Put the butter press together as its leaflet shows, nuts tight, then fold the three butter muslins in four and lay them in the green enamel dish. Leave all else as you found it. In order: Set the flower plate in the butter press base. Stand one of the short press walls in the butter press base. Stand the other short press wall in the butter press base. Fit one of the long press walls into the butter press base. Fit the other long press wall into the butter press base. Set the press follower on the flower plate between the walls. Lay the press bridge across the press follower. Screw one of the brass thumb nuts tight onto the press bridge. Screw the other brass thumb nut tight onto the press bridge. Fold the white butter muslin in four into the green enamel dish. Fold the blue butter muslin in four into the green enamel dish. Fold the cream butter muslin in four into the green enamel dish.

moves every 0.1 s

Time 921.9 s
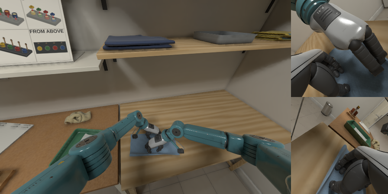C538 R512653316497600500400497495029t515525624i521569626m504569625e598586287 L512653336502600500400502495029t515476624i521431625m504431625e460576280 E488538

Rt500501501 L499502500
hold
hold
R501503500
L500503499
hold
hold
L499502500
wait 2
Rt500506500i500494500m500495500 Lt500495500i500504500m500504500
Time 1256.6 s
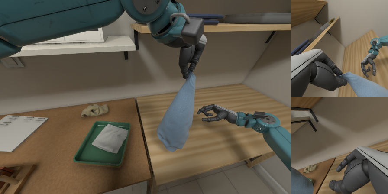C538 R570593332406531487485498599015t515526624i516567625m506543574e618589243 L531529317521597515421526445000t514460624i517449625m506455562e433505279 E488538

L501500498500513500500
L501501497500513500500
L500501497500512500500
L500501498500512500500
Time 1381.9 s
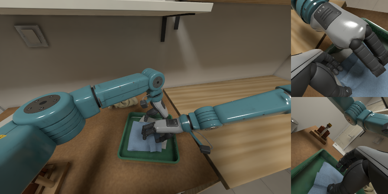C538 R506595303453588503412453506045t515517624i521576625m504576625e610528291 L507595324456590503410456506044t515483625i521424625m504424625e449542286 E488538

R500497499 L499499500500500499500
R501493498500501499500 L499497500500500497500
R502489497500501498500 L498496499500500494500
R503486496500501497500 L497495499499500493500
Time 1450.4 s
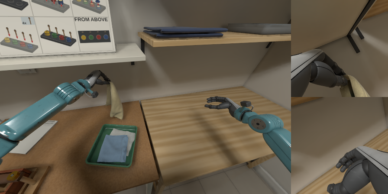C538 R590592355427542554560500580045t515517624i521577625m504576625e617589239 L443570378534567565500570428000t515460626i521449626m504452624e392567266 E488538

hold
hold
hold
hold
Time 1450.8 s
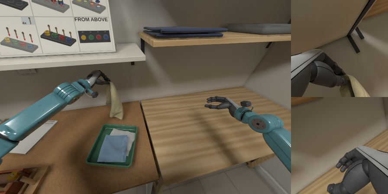C538 R590592355427542554560500580045t515517624i521577625m504576625e617589239 L443570378534567565500570428000t515460626i521449626m504452624e392567266 E488538

hold
hold
hold
hold
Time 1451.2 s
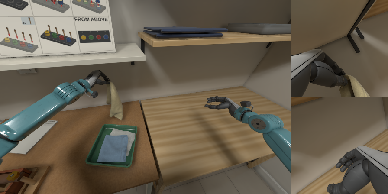C538 R590592355427542554560500580045t515517624i521577625m504576625e617589239 L443570378534567565500570428000t515460626i521449626m504452624e392567266 E488538

hold
hold
hold
hold
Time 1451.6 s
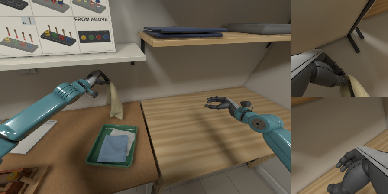C538 R590592355427542554560500580045t515517624i521577625m504576625e617589239 L443570378534567565500570428000t515460626i521449626m504452624e392567266 E488538

hold
hold
hold
hold
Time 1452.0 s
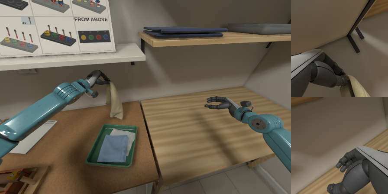C538 R590592355427542554560500580045t515517624i521577625m504576625e617589239 L443570378534567565500570428000t515460626i521449626m504452624e392567266 E488538

hold
hold
hold
hold
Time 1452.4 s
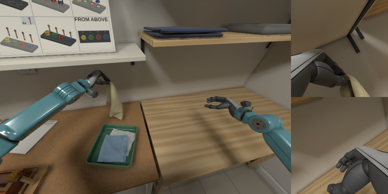C538 R590592355427542554560500580045t515517624i521577625m504576625e617589239 L443570378534567565500570428000t515460626i521449626m504452624e392567266 E488538

hold
L503500501500501500500
L506499502
L509499502500501500500
L511499502500501500500
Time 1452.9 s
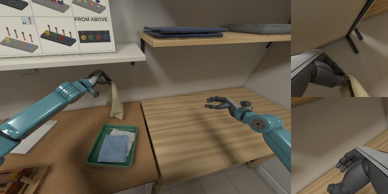C538 R590592355427542554560500580045t515517624i521577625m504576625e617589239 L445569378535567565499570428000t515460626i521449626m504452624e393567267 E488538

L513499503500502500500
L515499503500502500500
L517499503500502500500
L518499503500502500500
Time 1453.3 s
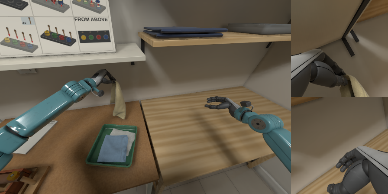C538 R590592355427542554560500580045t515517624i521577625m504576625e617589239 L451569379537567564497570428000t515460626i521449626m504452624e396567270 E488538

L520499504500503501500
L522499504500503501500
L524498504500503500500
L525498503500503499500
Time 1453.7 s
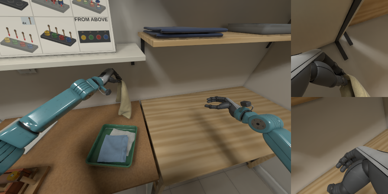C538 R590592355427542554560500580045t515517624i521577625m504576625e617589239 L461569381539568562493570429000t515460626i521449626m504452624e401567274 E488538

L527498503500503500500e514495510
L529498504500504500500e515494511
L531498504500504500500e518496511
L533499503500504500500e520498511
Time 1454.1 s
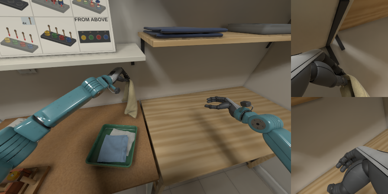C538 R590592355427542554560500580045t515517624i521577625m504576625e617589239 L473568383543568560490570429000t515460626i521449626m504452624e408565278 E488538

L536498502500504500500
L540498500500504500500
L541499497500503500500
L540498495501503500500
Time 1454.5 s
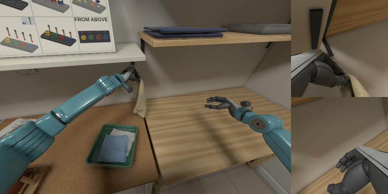C538 R590592355427542554560500580045t515517624i521577625m504576625e617589239 L490567383546568558486570430000t515460626i521449626m504452624e419565283 E488538

L537499493500504500500
L535498490500504500500
L531497486499502501500
L528496482498499502500e513504501
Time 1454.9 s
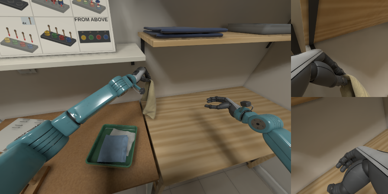C538 R590592355427542554560500580045t515517624i521577625m504576625e617589239 L505566378548568555482569430000t515460626i521449626m504452624e427566284 E488538

L527494476498497502500e512505500
L527494470497496502500
L525492467497496503500
L522491466497495503500
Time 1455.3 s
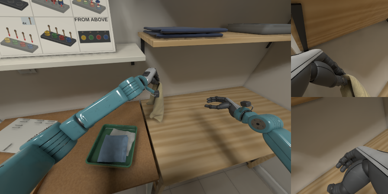C538 R590592355427542554560500580045t515517624i521577625m504576625e617589239 L516564367543572555483566427000t515460626i521449626m504452624e433569284 E488538

L517492467496495503500e508492504
L513492471495494503500e503479508
L508491475493491503500e506472510
L506492477491489503500e512472509
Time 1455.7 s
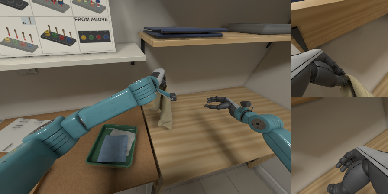C538 R590592355427542554560500580045t515517624i521577625m504576625e617589239 L521560354534577553489560421000t515460626i521449626m504452624e436562287 E488538

L504492479491489504500e515470508
L503492480490489504500e516470506
L502491481490488503500e518470504
L501492482490488503500e518470503
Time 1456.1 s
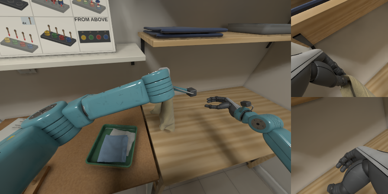C538 R590592355427542554560500580045t515517624i521577625m504576625e617589239 L522557345522586547501548412000t515460626i521448626m504452624e442550290 E488538

L501492483490488504500e518470501
L500492484491488504500e519471500
L500492485491488503500e518472498
L499493487490488503500e518472496
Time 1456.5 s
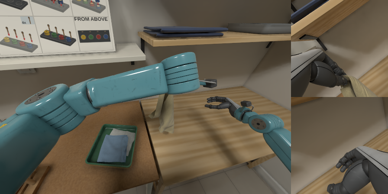C538 R590591355427542554560500580045t515517624i521577625m504576625e617589239 L522554337510592538515536408000t515460626i521448626m504452624e450538290 E488538

L499492488490488502500e518476495
L499494489491489501500e516480495
L499495490491489499500e513481495
L497494491491488497500e510482495
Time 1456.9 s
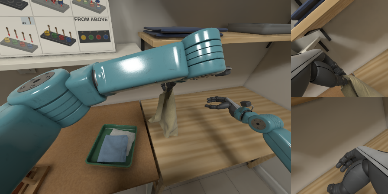C538 R590591355427542554560500580045t515517624i521577625m504576625e617589239 L521551332504597526530523408000t515460626i521448626m504452624e456528287 E488538

L497494491491488496500e508484495
L497494492491488496500e506483494
L497495492491489496500e505485495
L496496492491489496500e504485494
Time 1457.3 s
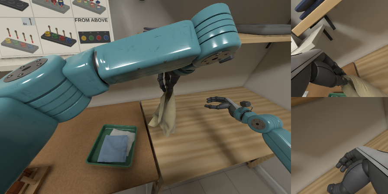C538 R590592355427542554560500580045t515517624i521577625m504576625e617590239 L520550328506599513547509412000t516459626i521448626m504452624e459522286 E488538

R500501500500500500500 L496497493491488495500e503487495
L496495494491488495500e504488495
L496495493491488496500e505490495
L496495493491488496500e505490495
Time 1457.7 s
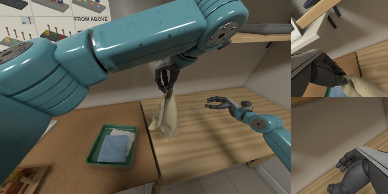C538 R590591355427542554560500580045t515517624i521577625m504576625e617589239 L518547324512599502562494422000t516459626i521448626m504452624e461516283 E488538

L496496495491488496500e502489494
L496497495491489496500e503489495
L496497495491489496500e503491495
L497498495491488496500e503493495
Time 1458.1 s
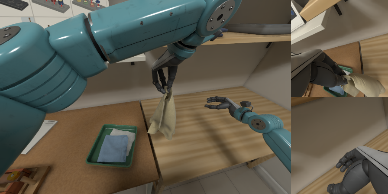C538 R590592355427542554560500580045t515517624i521577625m504576625e617589239 L517546322518598491573480435000t516459626i521448626m504452624e462512281 E488538

L497498496492488496500t503466484e503494496
R500500500 L496498496492488495500e501493497
L496499496494488494500e496494499
L496500496496488492500e488493501
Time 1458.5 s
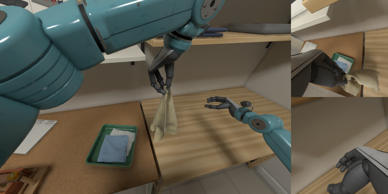C538 R590592355427542554560500580045t515517624i521577625m504576625e617589239 L516545319528595484582468452000t516459626i521448626m504452624e462510280 E488538

L497500496498488492500e484492500
L497499495498488492500e483493500
L497499495498487491500e482492500
L497500496498487491500e481492499
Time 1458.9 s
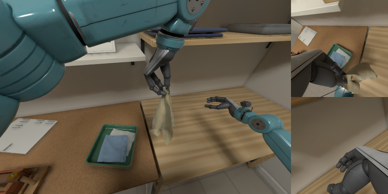C538 R590592355427542554560500580045t515517624i521577625m504576625e617589239 L515545318542590488584456469000t516459626i521448626m504452624e455506280 E488538

L497500496498488492500e483492498
L497500496498489492500e484490497
L497500497498489493500e485492497
L498500497499490493500
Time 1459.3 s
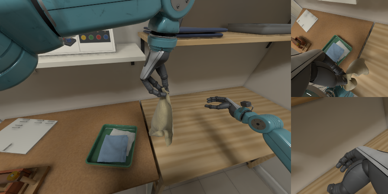C538 R590592355427542554560500580045t515517624i521577625m504576625e617589239 L514545316554584495583446484000t516459626i521448626m504452624e448503279 E488538

L498500497499491493500
L498500497498491494500
L499500498498492495500
L499501498499493495500
